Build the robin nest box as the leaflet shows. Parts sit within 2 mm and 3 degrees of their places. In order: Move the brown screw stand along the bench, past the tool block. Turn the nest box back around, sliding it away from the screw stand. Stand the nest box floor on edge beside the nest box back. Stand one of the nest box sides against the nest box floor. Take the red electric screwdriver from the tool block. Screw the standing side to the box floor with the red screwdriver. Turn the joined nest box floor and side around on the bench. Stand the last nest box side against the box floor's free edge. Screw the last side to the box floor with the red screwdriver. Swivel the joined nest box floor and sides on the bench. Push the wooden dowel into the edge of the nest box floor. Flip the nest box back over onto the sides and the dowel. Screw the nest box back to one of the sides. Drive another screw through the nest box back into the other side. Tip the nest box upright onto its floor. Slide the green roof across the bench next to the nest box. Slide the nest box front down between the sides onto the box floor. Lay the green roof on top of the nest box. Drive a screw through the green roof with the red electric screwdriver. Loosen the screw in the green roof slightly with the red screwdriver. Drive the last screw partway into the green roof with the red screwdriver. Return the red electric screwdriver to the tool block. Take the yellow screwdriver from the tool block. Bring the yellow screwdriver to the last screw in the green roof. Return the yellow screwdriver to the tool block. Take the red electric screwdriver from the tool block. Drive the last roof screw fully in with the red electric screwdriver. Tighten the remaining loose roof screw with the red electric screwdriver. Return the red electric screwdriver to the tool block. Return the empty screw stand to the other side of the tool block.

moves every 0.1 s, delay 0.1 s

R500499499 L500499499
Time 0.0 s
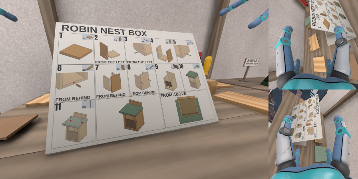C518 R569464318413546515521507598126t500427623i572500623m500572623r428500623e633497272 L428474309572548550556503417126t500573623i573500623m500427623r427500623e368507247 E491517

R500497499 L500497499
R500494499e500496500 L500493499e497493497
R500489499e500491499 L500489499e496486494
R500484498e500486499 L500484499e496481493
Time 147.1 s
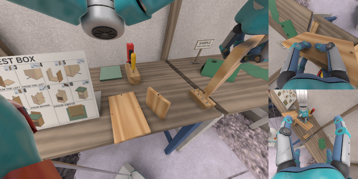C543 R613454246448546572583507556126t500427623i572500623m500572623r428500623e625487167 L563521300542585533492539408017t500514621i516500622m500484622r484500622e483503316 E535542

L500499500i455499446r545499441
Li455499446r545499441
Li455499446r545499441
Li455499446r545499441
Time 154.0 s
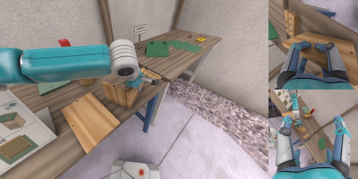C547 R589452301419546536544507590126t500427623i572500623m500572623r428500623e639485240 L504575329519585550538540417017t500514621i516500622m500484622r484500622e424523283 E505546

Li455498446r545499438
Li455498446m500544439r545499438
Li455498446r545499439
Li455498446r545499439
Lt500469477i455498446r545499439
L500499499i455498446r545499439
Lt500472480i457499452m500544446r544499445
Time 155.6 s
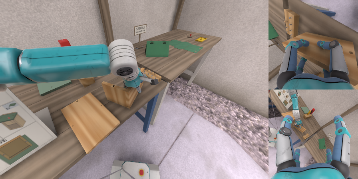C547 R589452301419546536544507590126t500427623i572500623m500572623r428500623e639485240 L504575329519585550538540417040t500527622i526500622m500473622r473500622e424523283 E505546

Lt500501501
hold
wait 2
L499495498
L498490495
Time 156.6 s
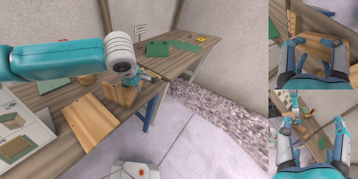C547 R589452301419546536544507590126t500427623i572500623m500572623r428500623e639485240 L502568325519585550538540417055t500534623i534500623m500465623r465500623e420522283 E505546

L497483490
L498487494
L498493497e498496503
hold
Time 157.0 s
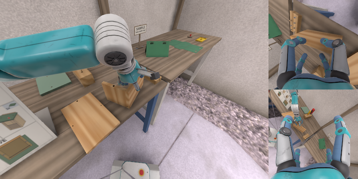C547 R589452301419546536544507590126t500427623i572500623m500572623r428500623e639485240 L501562322519585550538540417055t500534623i534500623m500465623r465500623e419521284 E505546

L500499499
hold
hold
hold
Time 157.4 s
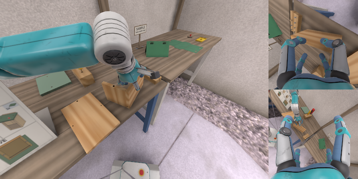C547 R589453301419546536544507590126t500427623i572500623m500572623r428500623e639485240 L501562322519585550538540417055t500534623i534500623m500465623r465500623e419521284 E505546

L497495496
L494491492
L491485486
L488481481
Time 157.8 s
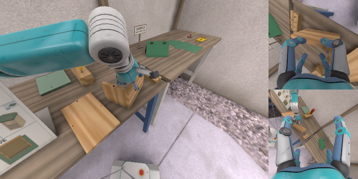C547 R589453301419546536544507590126t500427623i572500623m500572623r428500623e639485240 L499560319519585550538540417055t500534623i534500623m500465623r465500623e418521284 E505546

L486478479
L486479480
L489483485
L492489490
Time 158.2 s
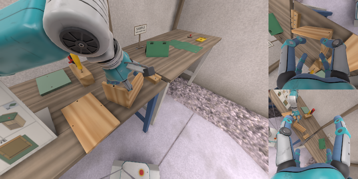C547 R589453301419546536544507590126t500427623i572500623m500572623r428500623e639485240 L493551311520585550538540417055t500534623i534500623m500465623r465500623e412520283 E505546

L496494495
hold
hold
hold
L500499499 B500500502
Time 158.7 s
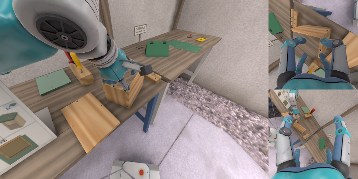C547 R589453301419546536544507590126t500427623i572500623m500572623r428500623e639485240 L492549310519585550538540417055t500534623i534500623m500465623r465500623e411520283 E505546

B500500506
B501500514
B501500523
R499499499 B501501531
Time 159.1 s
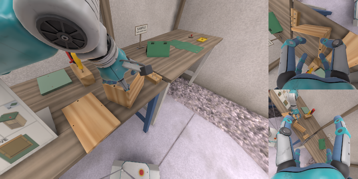C547 R589453301419546536544507590126t500427623i572500623m500572623r428500623e639485241 L492549310519585550538540417055t500534623i534500623m500465623r465500623e410520282 E505546

B502502537
L499499500 B502503543
B502504549
B503505555
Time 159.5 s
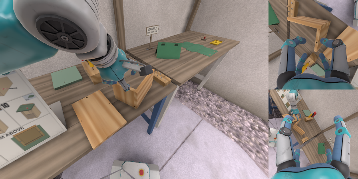C547 R589453301419546536544507590126t500427623i572500623m500572623r428500623e639486240 L492549310519585550538540417055t500534623i534500623m500465623r465500623e411520283 E505546

R499498500 B504506559
L499499500 B503508562
B503509566
B503511570
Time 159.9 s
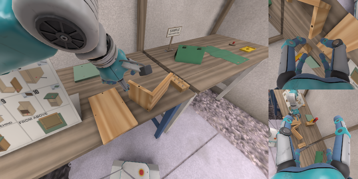C547 R589452302419546536544507590126t500427623i572500623m500572623r428500623e638485245 L491549310519585550538540417055t500534623i534500623m500465623r465500623e409520280 E505546

B503514571
B503516572
B502518574
R499499500 B502521574
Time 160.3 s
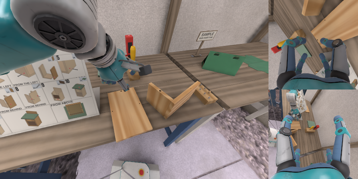C547 R589452302419546536544507590126t500427623i572500623m500572623r428500623e638485245 L491549310519585550538540417055t500534623i534500623m500465623r465500623e409520281 E505546

B502524576
L499499500 B502526574
B502529567
B502531565
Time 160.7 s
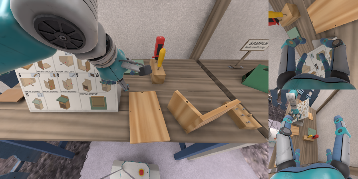C547 R588452302419546536544507590126t500427623i572500623m500572623r428500623e638485245 L491549310519585550538540417055t500534623i534500623m500465623r465500623e409520280 E505546

B502534560
B501537557
B502539557
B503541561
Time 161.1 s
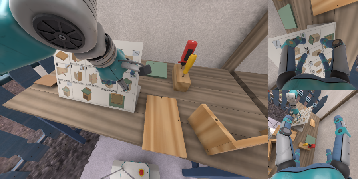C547 R588452302419546536544507590126t500427623i572500623m500572623r428500623e638485244 L491549310519585550538540417055t500534623i534500623m500465623r465500623e409520280 E505546

B505544558
B506545555
B508547548
B509548533
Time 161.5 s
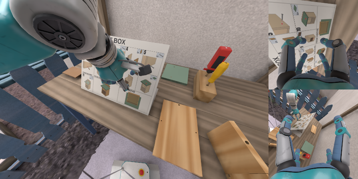C547 R588452302419546536544507590126t500427623i572500623m500572623r428500623e639485241 L491549310519585550538540417055t500534623i534500623m500465623r465500623e410520283 E505546

B509549524
R501499498 B508551516
B506552508
L500499500 B505553501
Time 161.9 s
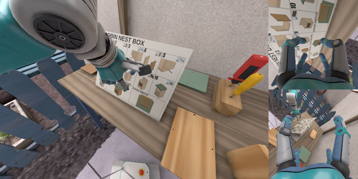C547 R588453301419546536544507590126t500427623i572500623m500572623r428500623e639485240 L491549310519585550538540417055t500534623i534500623m500465623r465500623e410520283 E505546

L501498498 B504553501
B504554499
hold
hold
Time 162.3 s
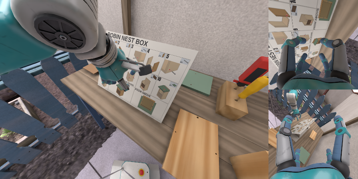C547 R588452301419546536544507590126t500427623i572500623m500572623r428500623e639485240 L491549310519585550538540417055t500534623i534500623m500465623r465500623e411520283 E505546

hold
hold
hold
hold
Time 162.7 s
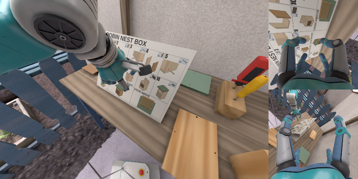C547 R588452301419546536544507590126t500427623i572500623m500572623r428500623e639485240 L491549310519585550538540417055t500534623i534500623m500465623r465500623e410520283 E505546

hold
hold
hold
B500500500 E496498
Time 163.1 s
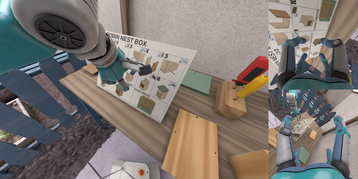C547 R588453301419546536544507590126t500427623i572500623m500572623r428500623e639485240 L491549310519585550538540417055t500534623i534500623m500465623r465500623e410520283 E505546

E477487
E447470
R502498495500501500500 L503498498500501500500 E413451
R503499496 L503498499500501500500 E390439
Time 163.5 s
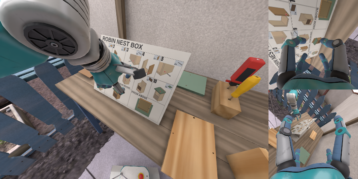C544 R582453308416546529536507593126t500427623i572500623m500572623r428500623e638486251 L485550308515585551545540420055t500534623i534500623m500465623r465500623e407521275 E500544

E383435
R499499499 L499499499 E395442
R498499500 E424458
L499499499500499500500
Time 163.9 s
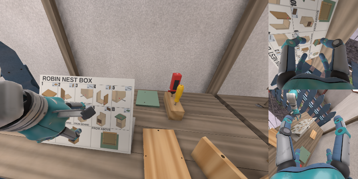C528 R533460337413546484486507599126t500427623i572500623m500572623r428500623e609493314 L448557289488585552578540452055t500534623i534500623m500465623r465500623e396528222 E471527

R499498500
R499498499500499500500 L500499498
hold
hold
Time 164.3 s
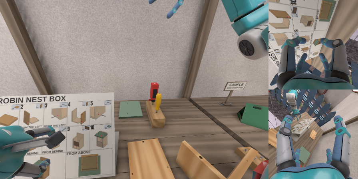C525 R521461340415546475476507597126t500427623i572500623m500572623r428500623e599494325 L441558283483585550583540461055t500534623i534500623m500465623r465500623e397529211 E465524

L501498500
hold
R500500500500501500500
R498504503498503498500
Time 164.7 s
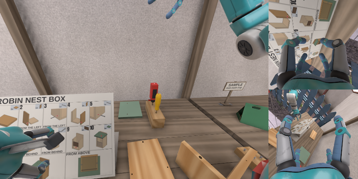C525 R521461340415546475475507597126t500427623i572500623m500572623r428500623e599494325 L442558283483585550583540461055t500534623i534500623m500465623r465500623e397529211 E465524

R494511510493506494500e498500501
R490520517488510489500e494500503
R487531524484514484500e492499504
R485541528481519480500e492499504
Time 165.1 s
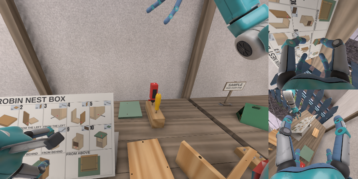C525 R518468345418553478488522597126t500427623i572500623m500572623r428500623e597494326 L442558283483585550583540461055t500534623i534500623m500465623r465500623e397529211 E465524

R486550531480523477500e492499504
R490558533479527474500e490498505
R496563533480531472500e490498505
R502567532482533470500e489498505
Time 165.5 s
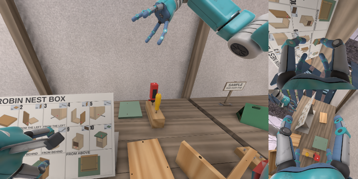C525 R513492359434574485534547581126t500427623i572500623m500572623r428500623e593493328 L442558283483585550583540461055t500534623i534500623m500465623r465500623e397529211 E465524

R509566530486534470500e490498504
R516562527490534471500e491497504
R522556523494533472500e491498504
R526547520497530475500e493498503
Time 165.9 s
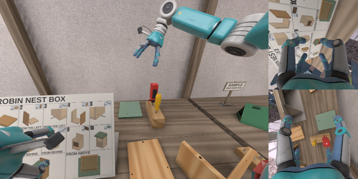C525 R518518370462592492580537547126t500427623i572500623m500572623r428500623e590492330 L442558283483585550583540461055t500534623i534500623m500465623r465500623e397529211 E465524

R525538516499525478500e494498502
R523528512501520482500e495498502
R518519509502515487500e497499501
R512510505502509492500
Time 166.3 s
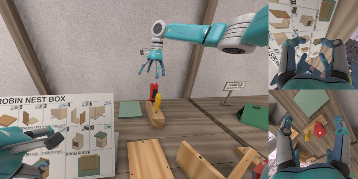C525 R530537378495600498599505509126t500427623i572500623m500572623r428500623e586491331 L442558283483585550583540461055t500534623i534500623m500465623r465500623e397529211 E465524

hold
R501499500
hold
hold
